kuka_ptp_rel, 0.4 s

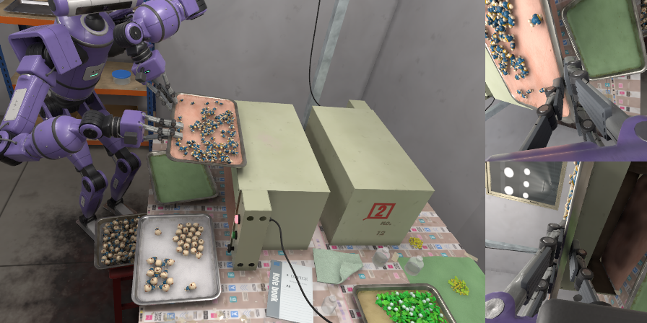R joints 52 57 0 112 -105 33 -101, 714 -151 318, 75 66 -5, -3 -4 -100, 13. L joints 152 41 -92 99 -85 100 38, 576 -40 336, 39 34 -85, -63 -57 -52, 9. Torso joints 339. Camera 1351 -812 941, -40 68 -61, 80 59 13

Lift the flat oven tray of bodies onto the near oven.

R: PTP_REL {A1 12.28, A2 -6.22, A3 -8.92, A4 -9.68, A5 -6.96, A6 1.00, A7 1.46}
R: GRIP(0.0)
L: PTP_REL {A1 -3.08, A2 6.20, A3 -1.50, A4 -4.27, A5 -4.33, A6 -2.37, A7 -10.37}
L: GRIP(0.0)
